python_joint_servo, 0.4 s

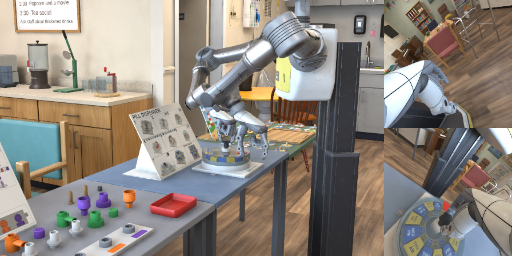R joints 64 57 -96 113 -71 56 87, 326 -148 130, -1 -1 -100, -83 56 0, 18, tips 15 26 134, 16 73 135, 7 49 68, -11 47 60. L joints 77 82 -107 119 -85 89 19, 326 399 203, -1 0 -100, 87 -50 0, 35, tips 13 -15 134, 16 -86 135, 7 -47 80, -11 -43 71. Torso joints 821. Base. Camera 659 1918 600, -8 -98 -20, -100 8 0
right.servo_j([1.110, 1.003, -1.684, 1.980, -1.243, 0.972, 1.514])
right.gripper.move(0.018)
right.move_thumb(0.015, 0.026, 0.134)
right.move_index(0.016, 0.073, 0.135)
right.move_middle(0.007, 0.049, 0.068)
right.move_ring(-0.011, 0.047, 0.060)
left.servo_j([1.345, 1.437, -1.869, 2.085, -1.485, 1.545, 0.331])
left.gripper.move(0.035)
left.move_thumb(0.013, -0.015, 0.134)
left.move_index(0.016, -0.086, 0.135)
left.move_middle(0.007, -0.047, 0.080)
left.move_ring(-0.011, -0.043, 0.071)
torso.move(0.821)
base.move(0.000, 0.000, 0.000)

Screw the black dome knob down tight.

right.servo_j([1.025, 1.189, -1.685, 2.146, -1.556, 0.493, 2.321])
right.gripper.move(0.003)
right.move_thumb(0.018, 0.056, 0.125)
right.move_index(0.021, 0.045, 0.125)
right.move_ring(-0.011, 0.046, 0.061)
left.servo_j([1.343, 1.432, -1.870, 2.080, -1.486, 1.544, 0.330])
left.move_middle(0.007, -0.048, 0.079)
torso.move(0.822)
